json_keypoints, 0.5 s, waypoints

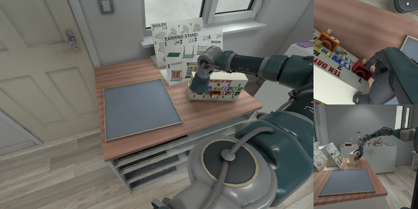R 298 -638 955, 49 -64 -59, -36 47 -81, 42, tips 15 7 124, 15 85 125, 6 43 74, -10 40 66, -21 39 59. Base. Head -50 48. Camera 100 -64 1422, 43 -51 -74, -77 -64 0
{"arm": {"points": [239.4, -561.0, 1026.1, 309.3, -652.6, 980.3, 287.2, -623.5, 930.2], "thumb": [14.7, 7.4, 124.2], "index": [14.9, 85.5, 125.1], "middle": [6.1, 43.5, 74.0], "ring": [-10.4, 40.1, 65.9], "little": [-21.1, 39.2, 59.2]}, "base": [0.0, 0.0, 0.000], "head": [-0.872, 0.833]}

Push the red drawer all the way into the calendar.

{"arm": {"points": [237.4, -559.7, 1013.9, 306.1, -649.8, 968.4, 291.3, -630.5, 930.3], "thumb": [17.2, 34.0, 120.7], "index": [15.3, 75.9, 125.1], "middle": [6.1, 44.1, 74.0], "ring": [-10.6, 40.2, 66.1], "little": [-20.6, 39.2, 59.2]}, "base": [0.1, -0.1, 0.000]}
